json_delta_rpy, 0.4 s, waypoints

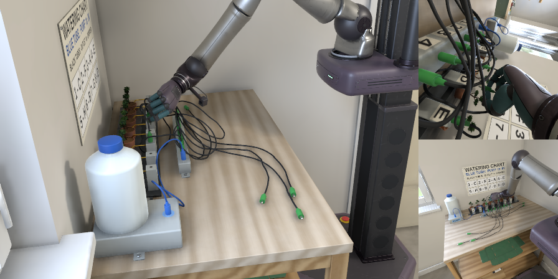R 742 122 974, 89 4 -46, -4 100 2, 2, tips 18 34 107, 19 57 108, 7 45 62, -10 44 55, -22 42 50. Base. Camera 682 1354 1493, -9 -89 -44, -99 13 -5

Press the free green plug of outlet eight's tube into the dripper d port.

{"arm": {"position": {"x": 2.5, "y": -0.6, "z": -16.4}, "rotation": {"roll": 0.8, "pitch": -6.3, "yaw": 0.0}, "grip": 0.00, "thumb": {"thumb_x": 1.0, "thumb_y": 9.1, "thumb_z": -4.2}, "index": {"index_x": 1.6, "index_y": -8.7, "index_z": -5.0}, "middle": {"middle_x": 0.0, "middle_y": 0.0, "middle_z": 0.1}, "ring": {"ring_x": -0.2, "ring_y": -0.1, "ring_z": 0.1}, "little": {"little_x": 0.4, "little_y": 0.0, "little_z": 0.1}}, "base": {"forward": 0.0, "left": -0.2, "turn_left": 0.0}}
